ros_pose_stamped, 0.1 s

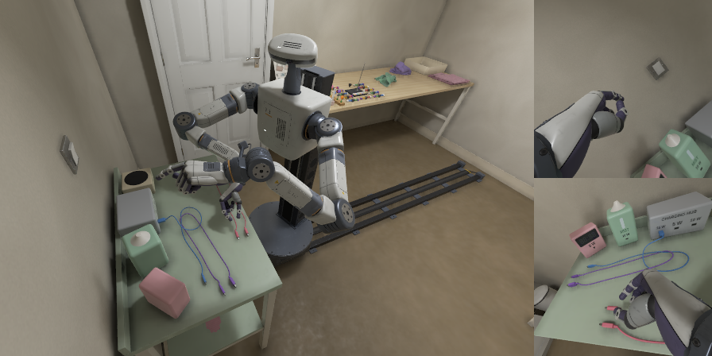R 458 111 826, 26 73 -63, 86 -47 -19, 7, tips 15 32 124, 16 63 125, 6 43 74, -10 40 66, -22 39 60. L 656 153 1132, 53 -36 -77, -63 43 -64, 0, tips 33 -78 94, 29 -110 121, 5 -40 63, -10 -37 59, -22 -37 54. Base. Camera 836 627 1598, -55 -51 -66, -71 70 5
right_pose: {position: {x: 0.4580, y: 0.1112, z: 0.8259}, orientation: {x: -0.796, y: -0.426, z: -0.317, w: 0.289}}
right_gripper: {position: 0.0066}
right_thumb: {thumb_x: 0.0148, thumb_y: 0.0316, thumb_z: 0.1239}
right_index: {index_x: 0.0155, index_y: 0.0633, index_z: 0.1250}
right_middle: {middle_x: 0.0064, middle_y: 0.0432, middle_z: 0.0739}
right_ring: {ring_x: -0.0099, ring_y: 0.0399, ring_z: 0.0661}
right_little: {little_x: -0.0215, little_y: 0.0392, little_z: 0.0595}
left_pose: {position: {x: 0.6559, y: 0.1530, z: 1.1317}, orientation: {x: -0.438, y: 0.831, z: -0.301, w: 0.162}}
left_gripper: {position: 0.0000}
left_thumb: {thumb_x: 0.0327, thumb_y: -0.0781, thumb_z: 0.0945}
left_index: {index_x: 0.0287, index_y: -0.1099, index_z: 0.1215}
left_middle: {middle_x: 0.0049, middle_y: -0.0401, middle_z: 0.0635}
left_ring: {ring_x: -0.0101, ring_y: -0.0374, ring_z: 0.0590}
left_little: {little_x: -0.0220, little_y: -0.0373, little_z: 0.0542}
base: {forward: 0.0000, left: 0.0000, turn_left: 0.000}

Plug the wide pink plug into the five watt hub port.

right_pose: {position: {x: 0.4416, y: 0.1333, z: 0.8119}, orientation: {x: -0.777, y: -0.489, z: -0.307, w: 0.249}}
right_thumb: {thumb_x: 0.0147, thumb_y: 0.0316, thumb_z: 0.1240}
right_index: {index_x: 0.0153, index_y: 0.0640, index_z: 0.1247}
right_middle: {middle_x: 0.0064, middle_y: 0.0435, middle_z: 0.0738}
right_ring: {ring_x: -0.0100, ring_y: 0.0399, ring_z: 0.0658}
right_little: {little_x: -0.0215, little_y: 0.0393, little_z: 0.0594}
left_pose: {position: {x: 0.6561, y: 0.1530, z: 1.1318}, orientation: {x: -0.438, y: 0.831, z: -0.302, w: 0.162}}
left_thumb: {thumb_x: 0.0326, thumb_y: -0.0778, thumb_z: 0.0940}
left_index: {index_x: 0.0287, index_y: -0.1101, index_z: 0.1214}
left_middle: {middle_x: 0.0049, middle_y: -0.0401, middle_z: 0.0634}
left_ring: {ring_x: -0.0102, ring_y: -0.0377, ring_z: 0.0593}
left_little: {little_x: -0.0218, little_y: -0.0373, little_z: 0.0540}
